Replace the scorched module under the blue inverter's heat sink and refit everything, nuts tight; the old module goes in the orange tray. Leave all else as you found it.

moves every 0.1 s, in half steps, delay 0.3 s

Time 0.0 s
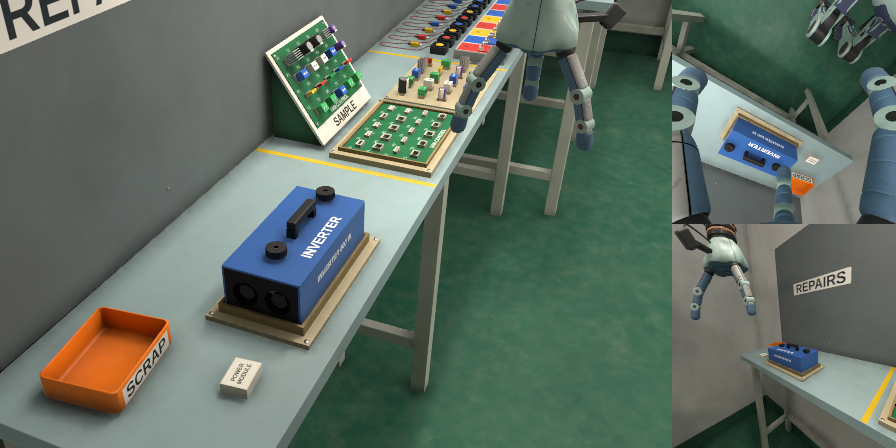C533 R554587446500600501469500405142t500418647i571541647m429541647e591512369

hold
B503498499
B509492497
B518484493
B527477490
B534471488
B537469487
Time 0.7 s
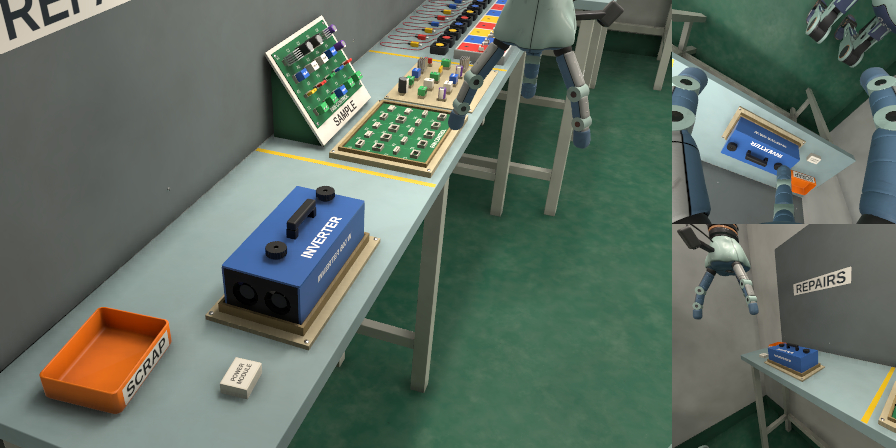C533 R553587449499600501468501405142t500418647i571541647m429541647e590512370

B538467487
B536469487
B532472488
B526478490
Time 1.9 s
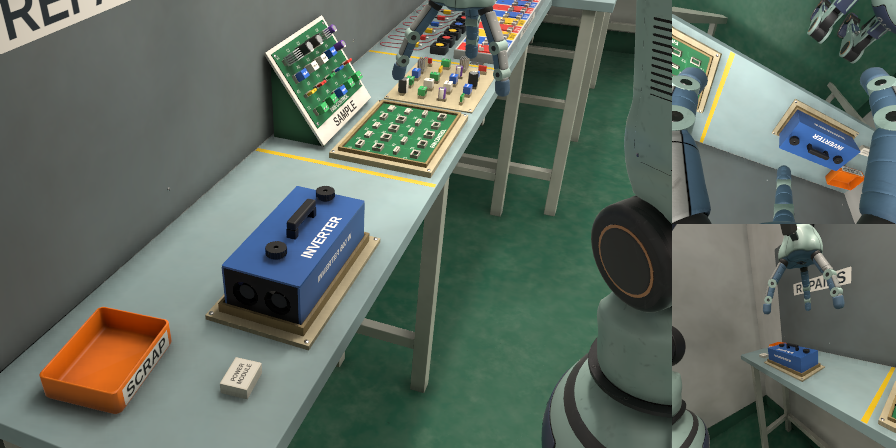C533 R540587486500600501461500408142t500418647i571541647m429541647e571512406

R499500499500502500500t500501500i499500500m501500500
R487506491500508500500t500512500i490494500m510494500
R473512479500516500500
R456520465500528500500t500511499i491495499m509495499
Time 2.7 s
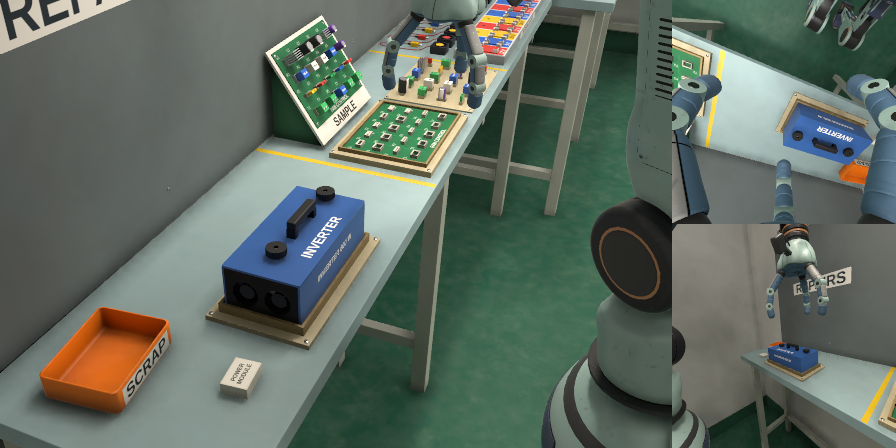C533 R532591480500600501447501415122t500431647i560534647m440534647e572512405

R425532440500550503500t500507500i490494500m510494500
R426532441499550501500t500508500i490494500m510494500
R423534442499550501500t500508500i490494500m510494500
R423534442499550501500t500508500i490494500m510494500
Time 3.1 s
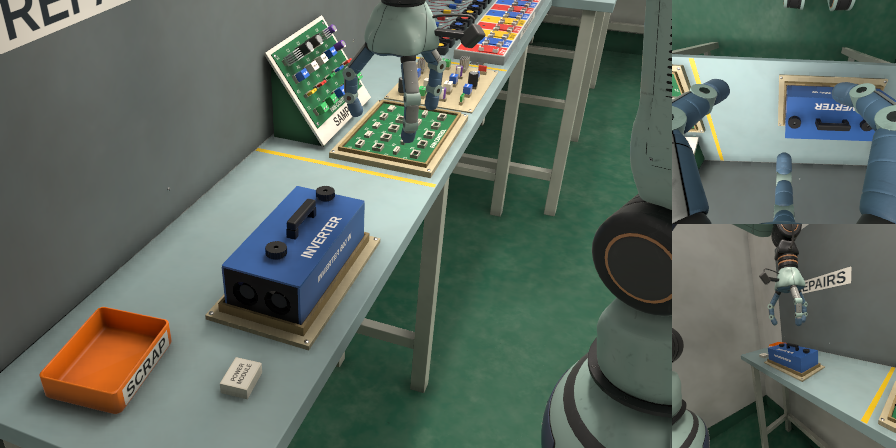C533 R516598468500600501420501440099t500438646i548528647m452528647e573512406

R426534441499550501500t500509500i490494500m510494500
R426534441500550503500t500509500i490494500m510494500
R425532443500550503500t500512500i490494500m510494500
R429530447499546501500t500512500i494497500m506497500
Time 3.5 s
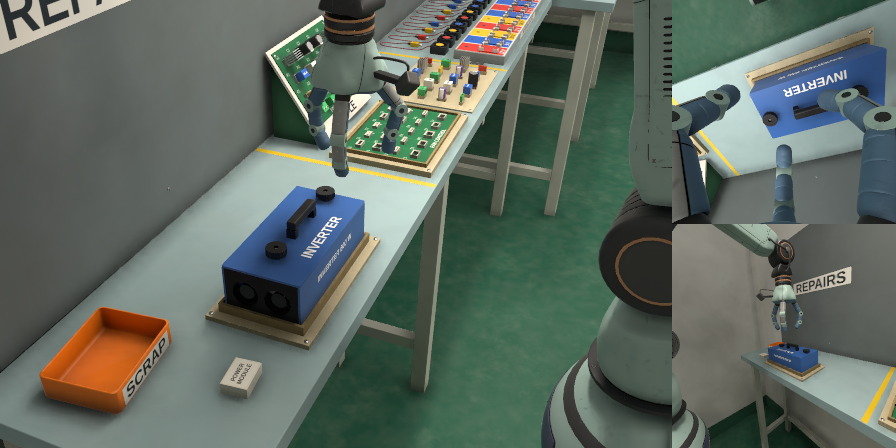C533 R500605455501600501403501474074t500448646i536521647m464521647e570512411

R437528454499542501500t500512500i496497500m504497500
R453522466499532501500t500512500i497498500m503498500
R472514477499520501500t500503499i494496498m506496498
R487506488t500514495i478488490m522488490
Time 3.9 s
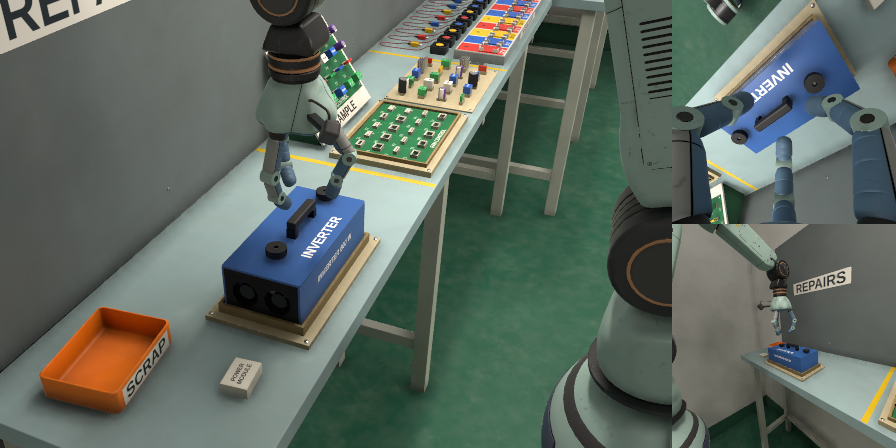C533 R485612443500600501400500510050t500462647i526515647m474515647e560515414

Rt500504499i495497498m505497498
Rt500516495i485492493m515492493
Rt500497503i511506505m489506505
R500504500
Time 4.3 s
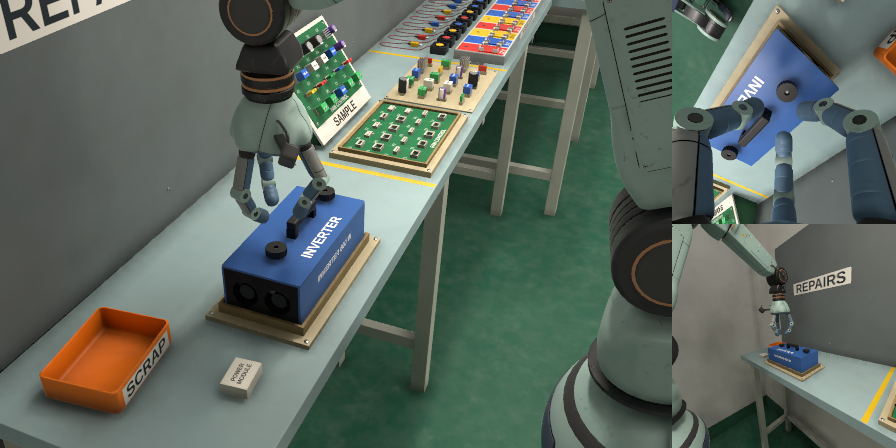C533 R479614438500600501403500522024t500474644i514508642m486508642e555517415

R499518499
R498534496
R498546496
R498552496
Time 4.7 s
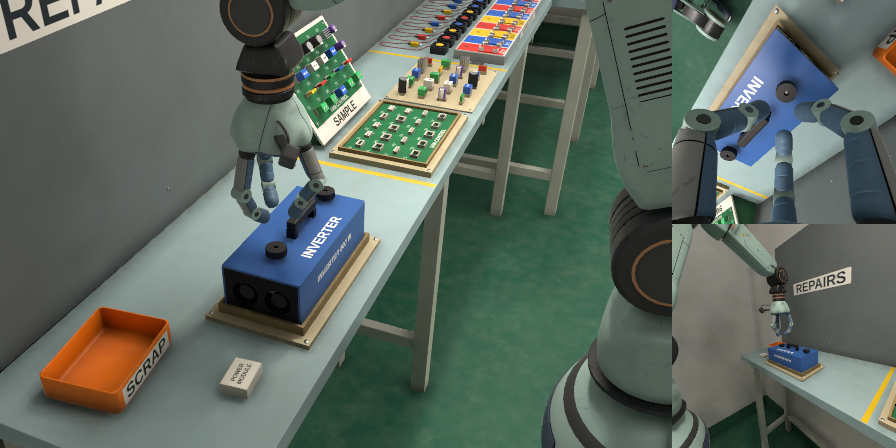C533 R479615439500600501402500522031t500475646i520511645m480511645e555517415

R500546497
R501534499
R500518500
hold
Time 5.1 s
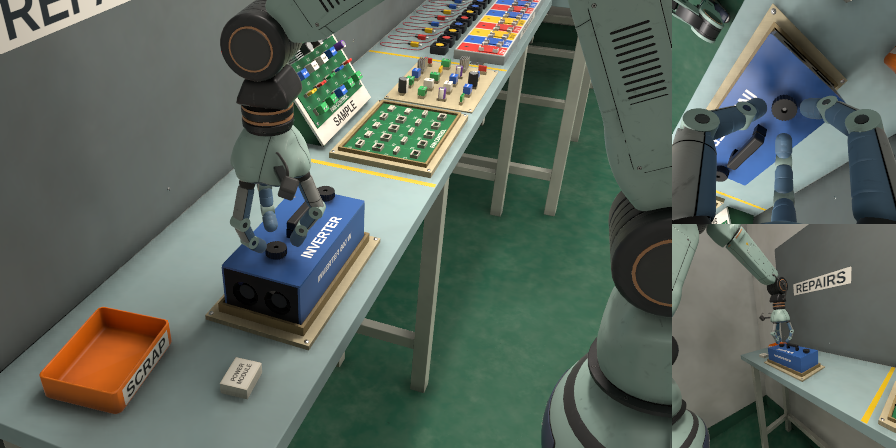C533 R479625438500600500402500522037t500473647i523513646m477513646e551518417

hold
Rt500505500i496498500m504498500
hold
Rt500505500
Rt500505500i496498500m504498500
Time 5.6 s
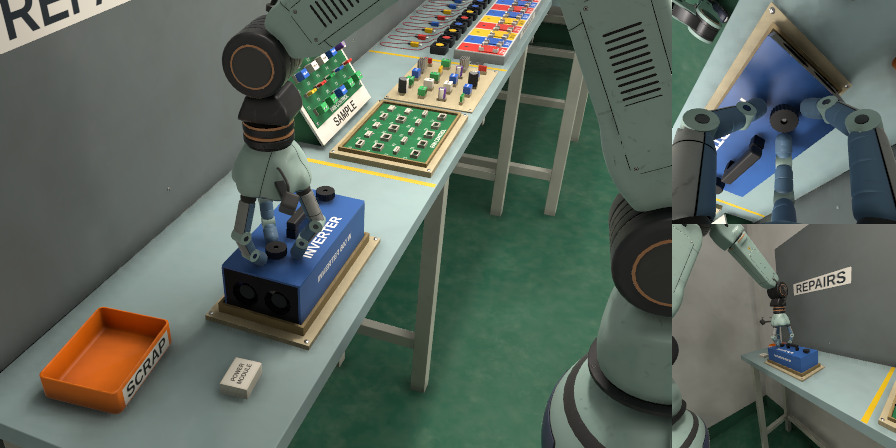C533 R479629438500600500402500522037t500473647i523513646m477513646e549519417

Rt500505500i496498500m504498500
Rt500501500i496498500m504498500
Rt500504498i496498498m503498498
Rt500508496i490494495m508495496
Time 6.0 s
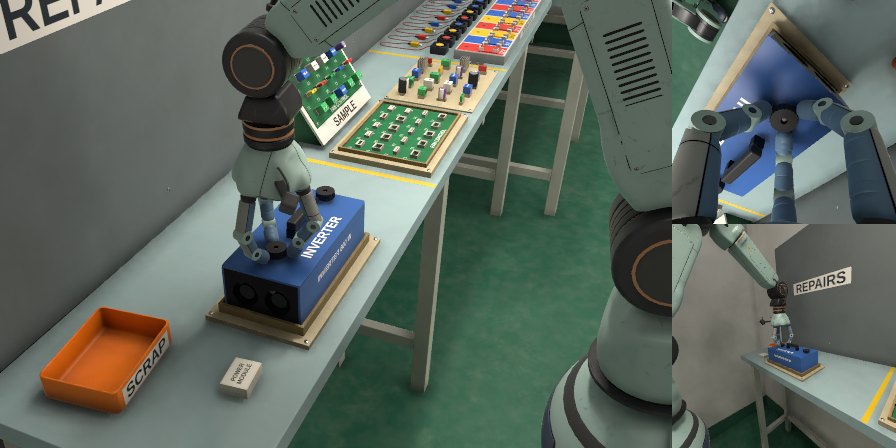C533 R479628438500600500402500522028t500479647i519511646m481511646e549519417

Rt500514494i485491491m514492492
Rt500509496i489493494m509495495
hold
Rm508495496
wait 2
R500498500500472500500
R500498500499440499500
R500498500499412499500
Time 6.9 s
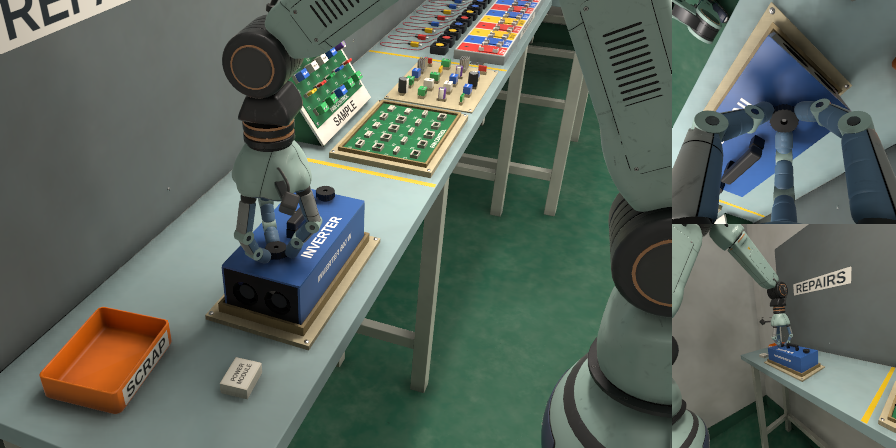C533 R479629438500600500402500522022t500481646i517510646m484509645e549519417

R500498500499394501500
R500498500499386501500t500509495i490492494m510496495
R500498500500384500500t500511495i488491493m511495494
R500498500500384500500t500512495i487489492m513494493
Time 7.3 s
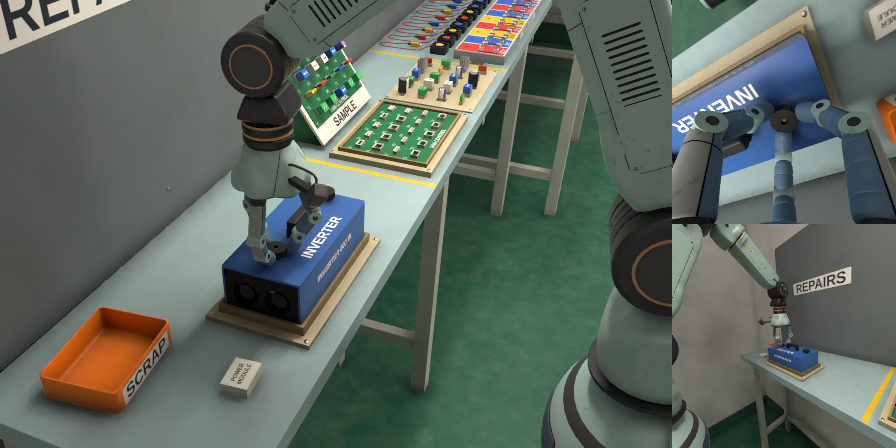C533 R478629437500600500404500472022t500481646i517511646m484509646e548519417

R500498500500382500500t500512495i486489492m514493493
R501498501500384500500
R501498501500384500500
R501498501500384500500
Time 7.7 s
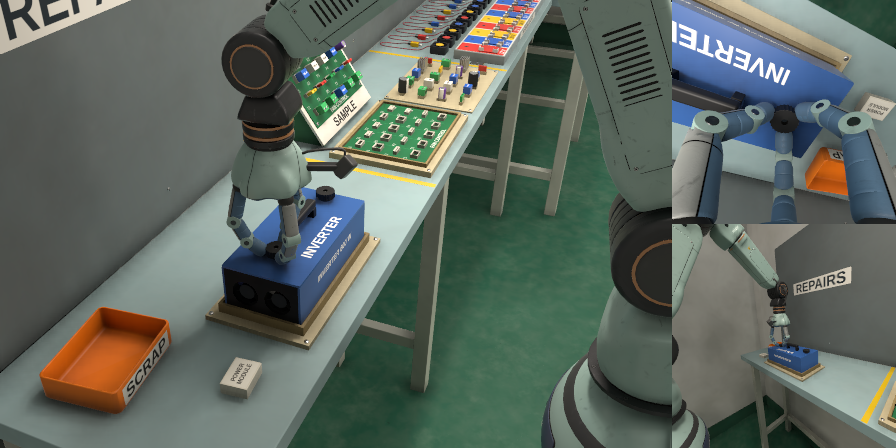C533 R478629437500600500459500409022t500481646i517511646m484509645e549519417

R500498500500386500500
R500498500499404499500
R501498501499424499500
R501498501500458500500t500509496i489490493m512494494
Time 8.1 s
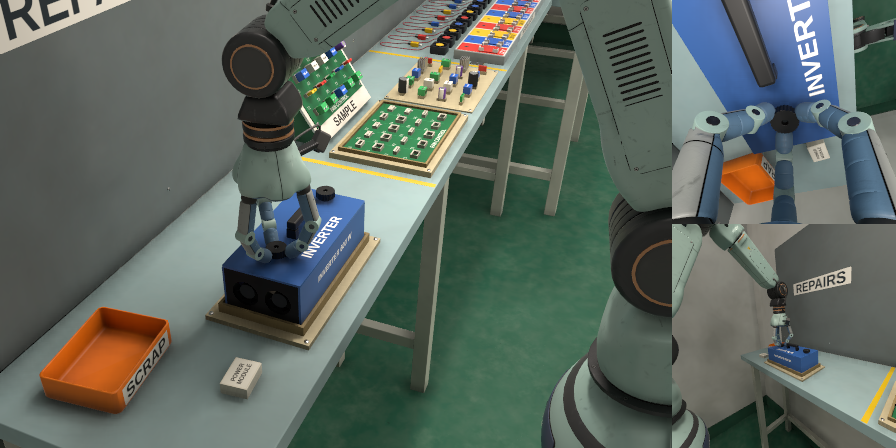C533 R478628437500600500543500410022t500482646i517511646m484509646e549519417

Rt500511495i487489492m513493493
R500498503500498500500i487488492m514493493
hold
hold
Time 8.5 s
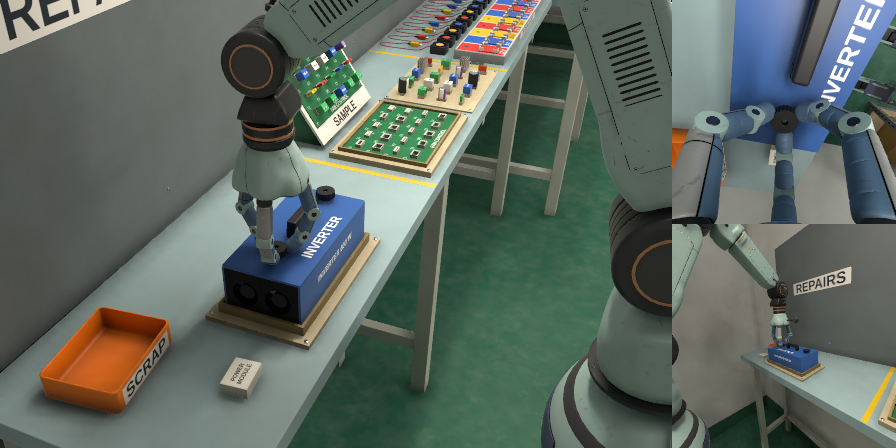C533 R478628437500600500579500438022t500481646i517511646m484509646e549519417

R500500500500500500500
hold
hold
hold
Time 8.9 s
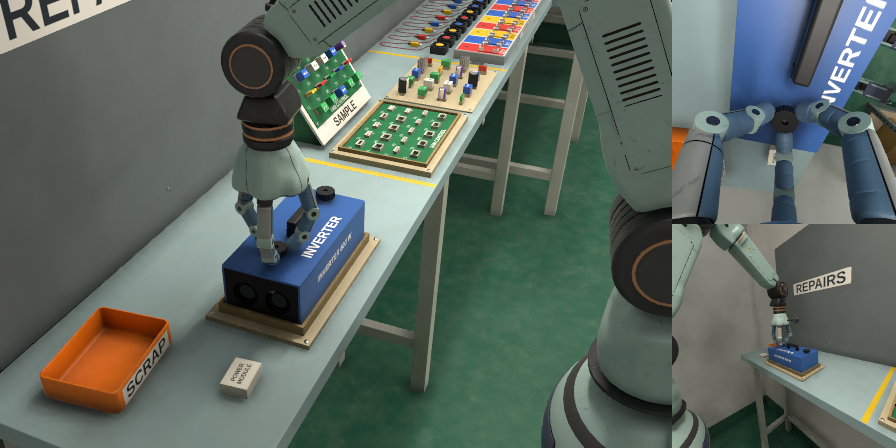C533 R478628437500600500579500439022t500482646i517510646m484509646e549519417

Rt500510496i488490493m512494494
Rt500504499i495496498m505497498
Rt500499500i501500500m499500500
Rt500497500i502501500m498501500
Rt500496500i503502500m497502500
hold
Ri502501500
Rt500499500i501500500m498501500
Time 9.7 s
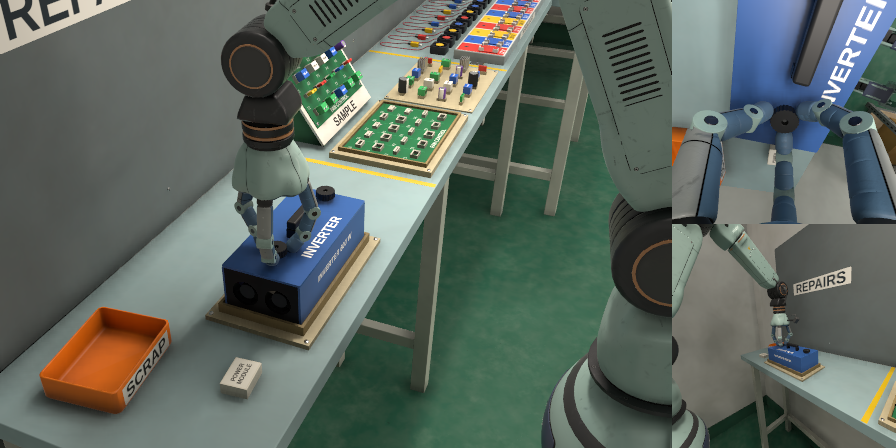C533 R478628437500600500579500439026t500479646i518512646m482510646e549519417

Rt500499500i501500500
R500486500
R500472500500502500500t500504500i498498500m502499500
R500476500500524500500t500505500i496497500m503498500
R500490500500552500500t500505500
